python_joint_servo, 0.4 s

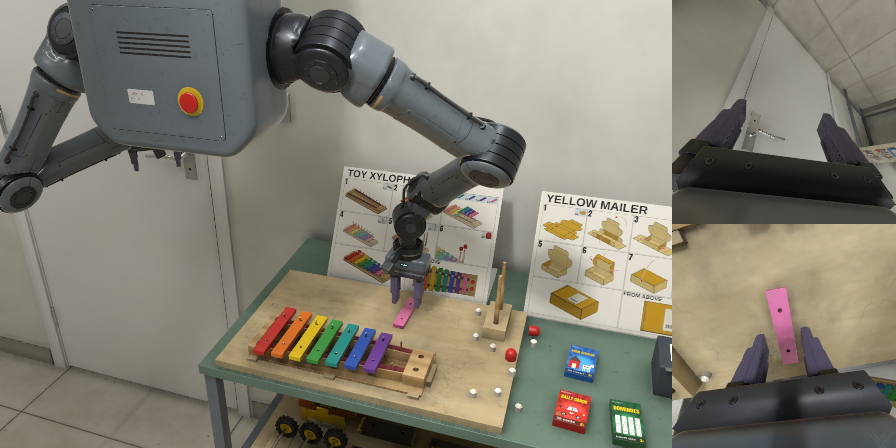R joints 28 54 -75 94 -50 -34 115, 308 -314 63, 0 0 -100, 5 100 0, 44. L joints -26 30 -6 138 32 -90 26, 347 365 313, 39 27 -88, -57 82 0, 94. Torso joints 655. Base. Camera -972 -651 944, 83 33 -46, 36 -93 -3
right.servo_j([0.487, 0.950, -1.307, 1.639, -0.872, -0.585, 2.005])
right.gripper.move(0.044)
left.servo_j([-0.456, 0.526, -0.099, 2.405, 0.560, -1.570, 0.447])
left.gripper.move(0.094)
torso.move(0.655)
base.move(0.000, 0.000, 0.000)

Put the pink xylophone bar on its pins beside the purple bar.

right.servo_j([0.471, 0.916, -1.318, 1.572, -0.823, -0.576, 1.958])
